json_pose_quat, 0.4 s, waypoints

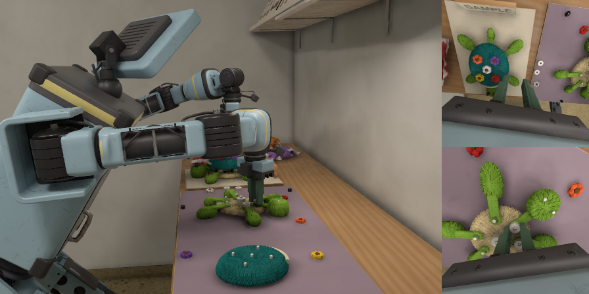R 534 33 55, 1 -1 -100, 54 -84 1, 20. L 507 373 192, -1 -1 -100, -13 -99 1, 28. Base. Camera 353 -1102 440, 7 98 -19, 100 -8 -3
{"right": {"position": [0.534, 0.033, 0.055], "rotation": [0.005, 0.960, 0.281, 0.003], "gripper": 0.020}, "left": {"position": [0.507, 0.373, 0.192], "rotation": [0.005, 0.998, -0.063, -0.002], "gripper": 0.028}, "base": [0.000, 0.000, 0.000]}

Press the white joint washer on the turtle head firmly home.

{"right": {"position": [0.533, 0.033, 0.055], "gripper": 0.035}, "left": {"position": [0.506, 0.373, 0.192]}}
